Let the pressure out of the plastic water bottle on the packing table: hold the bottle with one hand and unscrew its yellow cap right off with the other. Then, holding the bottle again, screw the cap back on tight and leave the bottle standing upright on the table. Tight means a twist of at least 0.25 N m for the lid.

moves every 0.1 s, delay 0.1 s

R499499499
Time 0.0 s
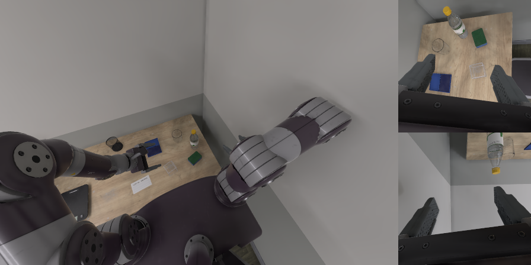C556 R543658341463553576414512450094e565559297 L447647319543573553531544416094e432542263

R499500500498501500500 L500500499500504502500
R498500502496503500500 L501501499500509505500
R495501504492506499500 L502504499501519510500
R492503506487509497500 L503507500501530515500
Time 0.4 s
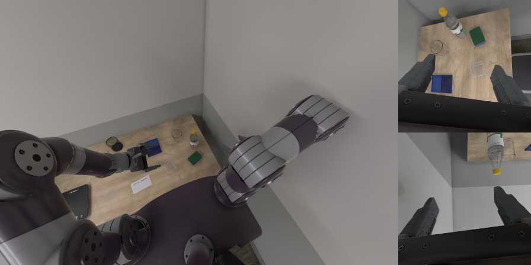C556 R542658342466557575413510452094e563557297 L448648319544575549520545413094e432542263

R489504508484512496500e461480512 L503507500502537519500e500501509
R487504509483513496500 L502508500503540522500
R486504509483516498500 L502508500504540523500
R485503511483519499500e458485505 L503507501504540522500e506499507
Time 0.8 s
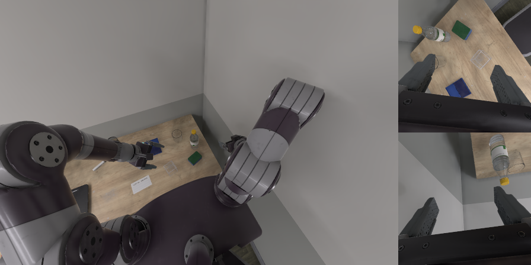C556 R537661346484577562405504470094e543548302 L450652319540588526451544425094e435542269

R481503512483524502500 L503507501504541522500
R478504514483530507500 L502508502505541522500
R474504515482527509500e484498504 L502508503506541522500e514497515
R471504515481518508500 L502508504507541521500
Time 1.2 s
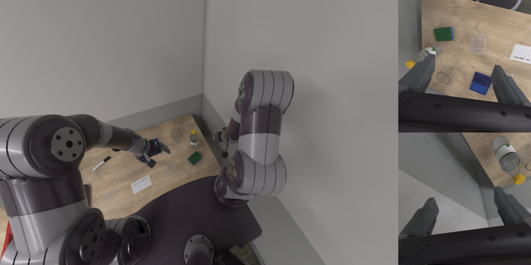C556 R529664352499591543401494509094e530546304 L451656320520597514407523473094e441542274

R471504515480512506500 L505509506508541520500
R471505515480510505500 L507511508509541519500
R470504515480510502500e483506537 L515519515513532513500e510503504
R472504514480511500500e489503523 L527531525519517503500e519524526
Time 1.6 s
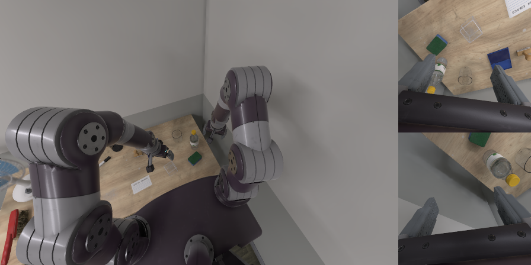C556 R518666357497598518404493526094e525548312 L453661323504598519403499526094e446544277

R480503511485518500500 L534539532523507496500e522535536
R490502507492529501500e493506518 L537540533525502492500e513523522
R498500502497537501500e499498513 L535537532526501490500e522553534
R501500498500540501500 L532535531526500489500
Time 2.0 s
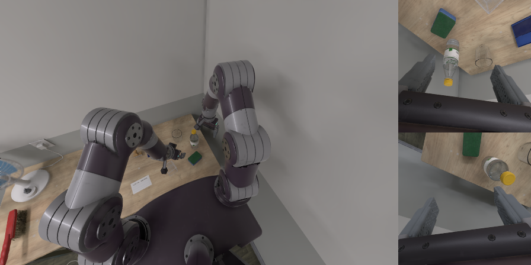C556 R511665361500600500418500558094e520551322 L468676337512586549406493535094e455557288

R501500499500541500500 L527533531525499488500
R500499499500541500500 L522529530525499488500
R499499499500539500500 L516523526523499489500
R499499499500534500500 L510518521520498490500
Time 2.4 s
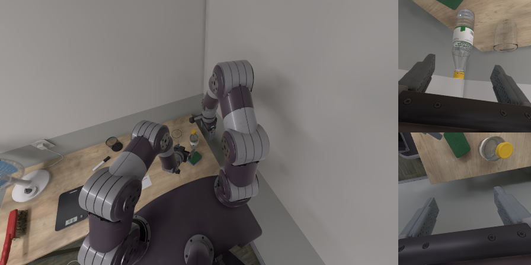C556 R511666361500600500473500596094e519551323 L481692352525558578406497533094e464589303

R500499499500526500500 L505512515515498492500
R500499498501517500500 L501506509510499495500
R500499498501509500500 L499502504506499497500
R499499498500503500500
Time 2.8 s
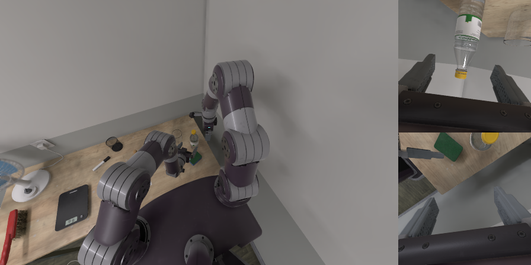C556 R511666361500600500501500600094e519551323 L483695357528543586405500531094e465602305

hold
L498500499
hold
hold
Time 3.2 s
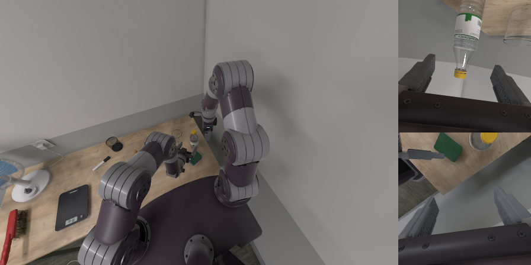C556 R511666361500600500501500600094e519551323 L483696357528542586405500531094e465603305

R500498498
R499498497 L498498498
R499498497
hold
hold
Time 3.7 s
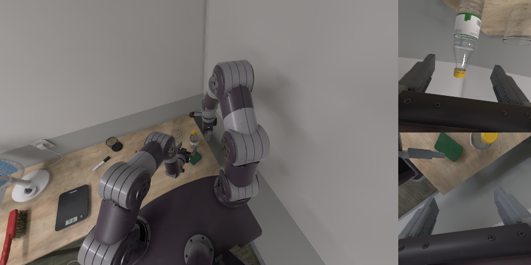C556 R511666361500600500501500600094e519550323 L482695357528542586405500531094e465602305

R500499499500501500500 L500500500
R500499499500505500500 L501505504
R499499499500509500500 L503511510
R499499499500515500500 L506518518
R499499499500519500500 L508523524
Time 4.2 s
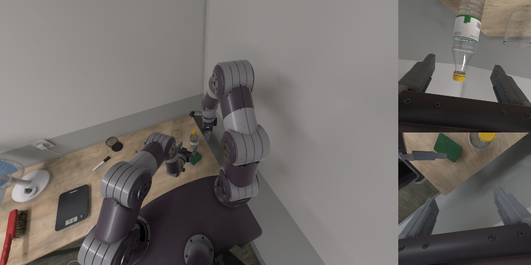C556 R511666361500600500508500600094e519551323 L483698360528542586405500531094e465605306

R500499498500521500500 L509524527
R500499498500521500500 L509523528
R499499498500521500500 L510519529
R499499498500521500500 L509516529
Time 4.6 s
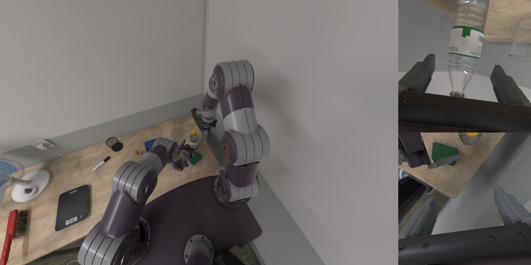C556 R511666361500600500541500591094e519551323 L488710373528542586405500531094e466620308

R499499499501521500500 L508513526
R500499499501520500500 L506509521499500501488
R500499498500517500500 L504505514
R500499498500512500500 L503502508500500500500
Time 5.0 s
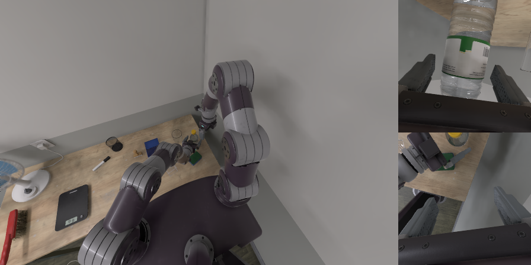C556 R511666361500600500567500574094e519550322 L491715384528542586405500531082e466627308

R499499498500506500500
hold
hold
L499500499
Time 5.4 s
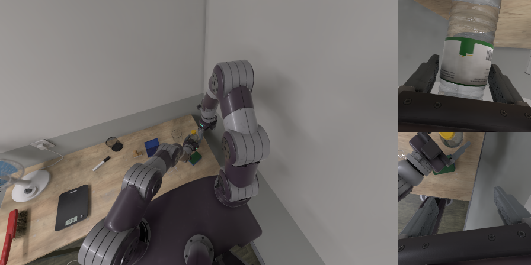C556 R511666361500600500573500569094e519550322 L492716385528542586405500531082e466628308

hold
hold
hold
R495501503 L500498498500500500492
R490503508500498500500
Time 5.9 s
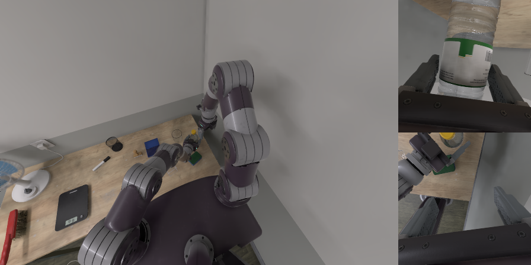C556 R510666361500600500573500569094e519551323 L492716385528542586405500531074e466628308

R481507515500496500500 L499499499500500500492
R474511522500495501500
R470515525500495501500 L499500499500500500492
R469517526501494500500
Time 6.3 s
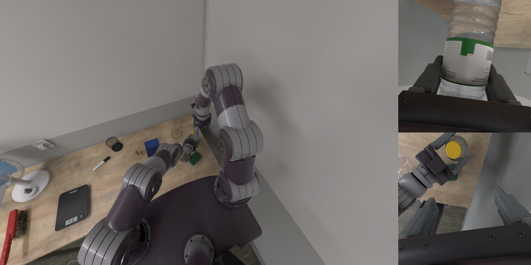C556 R501671370500600499568501573094e513558330 L492716385528543586405500531065e466628308

R472516523501494500500
R477515519501495501500
R484511514 L499500499500500500492
R490507507501498501500
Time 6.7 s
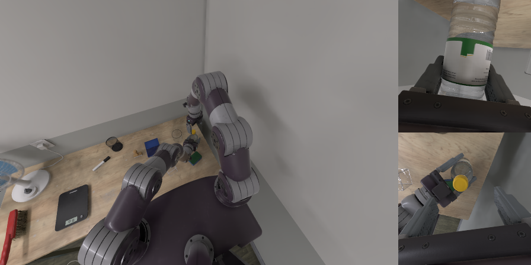C556 R491678379500600499563501578094e507567337 L492716385528543586405500531064e466628308

R495503502
hold
hold
hold
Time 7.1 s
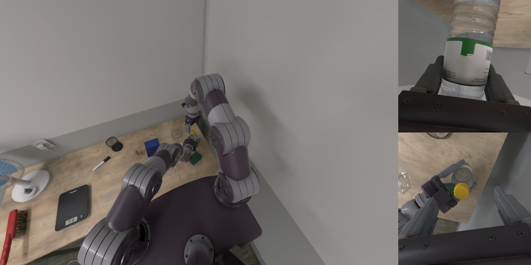C556 R490679380499600500562501579094e506569337 L492716385528542586405500531064e466628308

R499506497500500500478
R498513495500500499460
R498518495501500499463
R498520496501500500484
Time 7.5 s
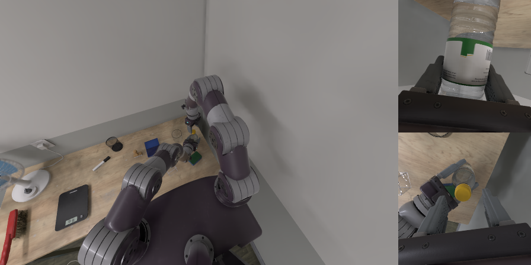C556 R490683379500600500562500579052e506570338 L492716385528543586405500531064e466628308

R499518496
R500513498
R500507499
hold
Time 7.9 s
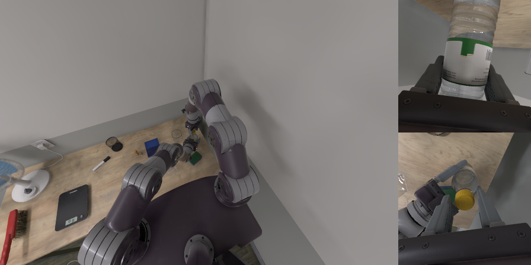C556 R490690378500600500562500579042e504576340 L492716385528543586405500531064e466628308

hold
R499498498500500500460
R499499498500500500460
R499499499500500500463
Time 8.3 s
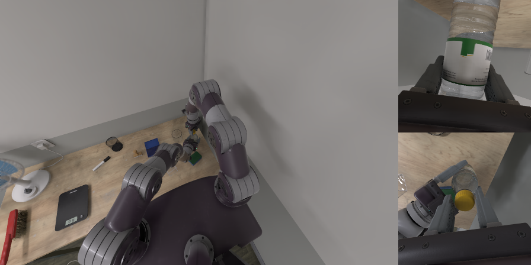C556 R489690378500600500562500579030e504576340 L492716385528542586405500531064e466628308

hold
hold
R500499499500496500500
R500499499501490500500
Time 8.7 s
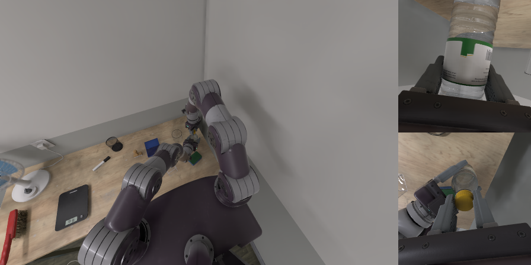C556 R489690378500600500560500580030e504576340 L492716385528543586405500531064e466628308

R500499498500484499500
R499499498500478499500
R499499498500469499500
R500499498500461499500
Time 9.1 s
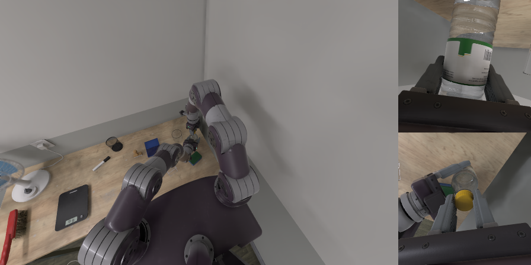C556 R489690378500600501533500594030e505576340 L492716385527542586405500530063e466628308

R500499498500454499500
R500499499500449498500
R500499499500448498500
R500499499501448499500
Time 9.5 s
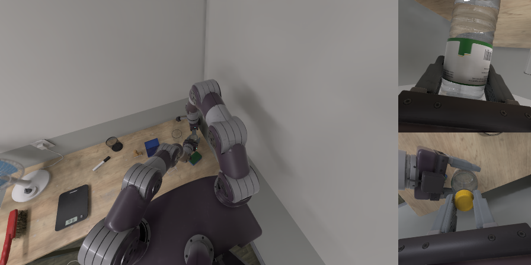C556 R489690378500600500471500596030e505576340 L492716385528542586405500531063e466628308

R500499499501448499500
R500499499501448498500
R499499499501448499500
R499499499501448499500
